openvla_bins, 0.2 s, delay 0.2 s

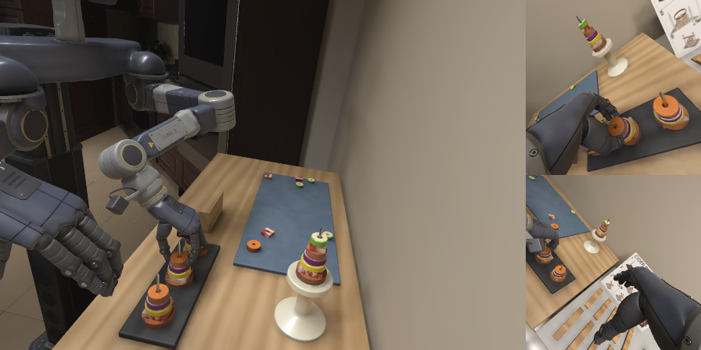R -230 107 345, -13 90 42, 98 4 21, 96, tips 15 -12 123, 21 106 124, 4 106 125, -13 107 122, -28 104 102. L -179 176 673, -12 90 41, -99 -11 -6, 30, tips 14 -23 125, 24 -68 126, 6 -68 125, -10 -42 58, -22 -41 53. Base. Camera 542, 12 -90 -42

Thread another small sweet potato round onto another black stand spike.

128 128 128 128 128 128 255 128 128 128 128 128 128 128 128 128 128 128 128 128 128 128 129 124 127 128 128 128 99 128 131 128 128 125 128 128 125 128 128 128 128 128 128 128 128 128 128
